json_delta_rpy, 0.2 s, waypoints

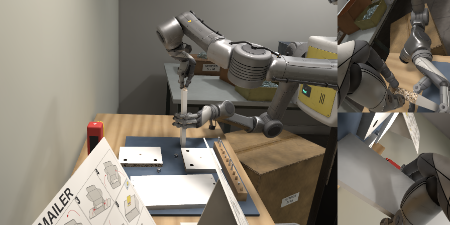R 611 -141 125, 99 -16 0, 16 99 1, 43, tips 13 17 134, 25 83 136, 6 70 136, -12 75 132. L 589 -140 273, 3 -3 -100, 71 71 0, 6, tips 16 -35 135, 17 -66 136, 7 -47 80, -11 -43 71. Base. Camera 805 1023 590, -13 -93 -35, -99 12 6

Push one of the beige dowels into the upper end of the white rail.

{"right": {"position": {"x": 0.0, "y": -0.2, "z": -0.1}, "grip": 0.39, "thumb": {"thumb_x": 0.2, "thumb_y": 0.2, "thumb_z": 0.0}, "index": {"index_x": 0.0, "index_y": 0.5, "index_z": 0.0}, "middle": {"middle_x": 0.0, "middle_y": -6.0, "middle_z": 0.0}, "ring": {"ring_x": -0.2, "ring_y": 1.6, "ring_z": -0.1}}, "left": {"position": {"x": 0.2, "y": 0.1, "z": -0.2}, "thumb": {"thumb_x": -0.4, "thumb_y": -0.1, "thumb_z": -0.1}, "index": {"index_x": -0.4, "index_y": 0.2, "index_z": -0.1}, "middle": {"middle_x": 0.0, "middle_y": 0.1, "middle_z": 0.0}, "ring": {"ring_x": 0.0, "ring_y": -0.1, "ring_z": -0.5}}, "base": {"forward": 0.0, "left": -0.1, "turn_left": 0.0}}
